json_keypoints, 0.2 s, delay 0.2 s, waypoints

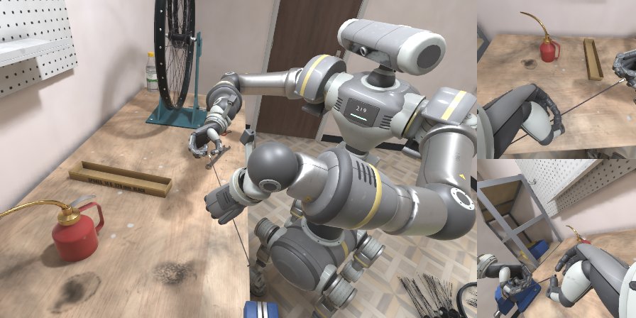R 602 -170 1084, 35 89 -30, 93 -37 0, 5, tips 14 27 91, 15 52 92, 6 37 62, -9 34 55, -18 32 50. L 645 -54 1045, -59 -32 -74, -79 42 45, 0, tips 14 -33 91, 16 -43 92, 6 -37 57, -8 -34 51, -18 -34 47. Camera 938 215 1413, -64 -55 -54, -71 69 13
{"right": {"points": [559.8, -276.2, 1119.6, 590.7, -165.3, 1083.5, 613.8, -174.5, 1083.5], "thumb": [14.4, 26.8, 90.9], "index": [14.8, 51.7, 92.1], "middle": [5.7, 36.7, 61.8], "ring": [-8.6, 33.8, 55.2], "little": [-18.1, 32.4, 50.2]}, "left": {"points": [715.4, -15.7, 1134.4, 636.7, -49.9, 1049.9, 652.5, -58.3, 1040.9], "thumb": [14.4, -33.2, 90.6], "index": [15.9, -43.0, 91.7], "middle": [5.5, -36.6, 57.4], "ring": [-8.2, -34.4, 50.9], "little": [-18.1, -33.9, 46.5]}}

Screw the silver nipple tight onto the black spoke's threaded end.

{"right": {"points": [558.5, -276.9, 1113.9, 593.4, -166.0, 1082.6, 611.9, -173.6, 1082.7], "thumb": [14.4, 33.0, 90.4], "index": [15.8, 43.0, 91.8], "middle": [5.7, 36.7, 62.0], "ring": [-8.7, 34.0, 54.4], "little": [-17.8, 32.4, 50.4]}, "left": {"points": [714.1, -16.6, 1135.5, 636.2, -50.4, 1050.1, 652.0, -58.8, 1041.4], "thumb": [14.9, -35.3, 89.6], "index": [16.8, -39.9, 89.6], "ring": [-8.3, -34.6, 51.1], "little": [-17.9, -33.9, 46.5]}}
